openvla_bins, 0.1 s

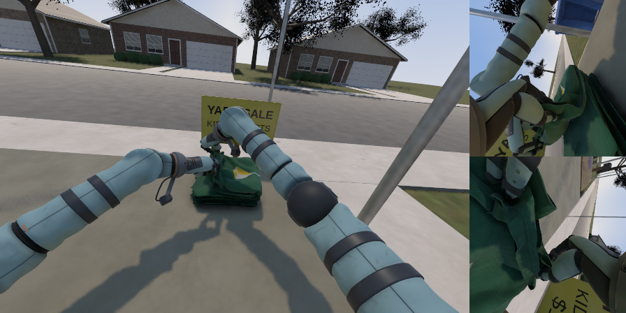R -80 -18 651, 9 40 91, -100 1 9, 3, tips 12 25 106, 17 40 105, 7 42 107. L -69 50 534, 22 34 92, -91 41 7, 3, tips 10 -27 105, 18 -42 105, 2 -44 107. Base. Head -19 13. Camera 439, 10 -86 -49

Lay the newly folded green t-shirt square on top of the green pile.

125 131 130 128 128 127 0 128 128 128 128 128 128 128 128 128 126 131 130 127 129 129 0 128 128 128 128 128 128 128 128 128 128 128 128 128 128
